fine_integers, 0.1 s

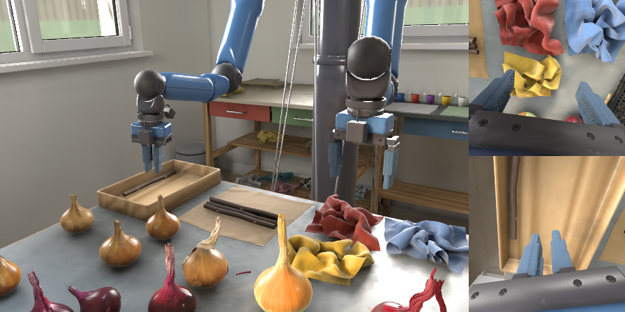R 571 -221 89, 1 -6 -100, -39 92 -6, 18. L 531 333 162, 0 0 -100, 0 100 0, 94. Base. Camera 1262 589 452, -75 -58 -31, -60 80 -3
57096,-22087,8927,6247,-30752,983,1760,53085,33254,16229,0,-31410,2,9400,0,0,0

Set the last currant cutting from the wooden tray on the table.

57491,-24331,8490,4354,-31074,1403,2060,53076,33255,16237,0,-31413,-1,9400,1,-1,1
